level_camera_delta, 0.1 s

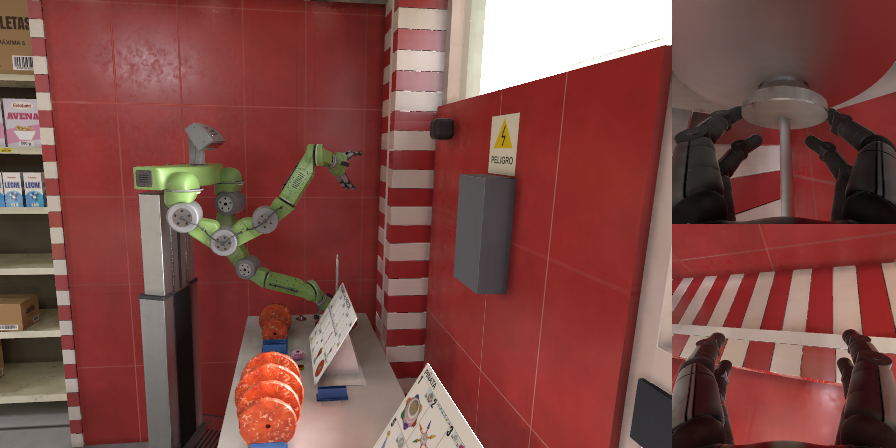R 74 92 1834, 60 26 76, 16 -97 20, 126, tips 18 -74 147, 18 74 147, -18 74 147, -18 -74 147. L 21 807 2029, 52 66 54, -69 -5 72, 85, tips 19 51 146, 18 -50 147, -18 -34 146, -18 34 146. Base. Camera 864, 0 17 98, 100 -1 0

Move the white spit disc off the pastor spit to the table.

R499500500t500500500i500500500m500500500r500500500 L501490501492500503485t500490500i500517499m500501500r500499500 B500500500
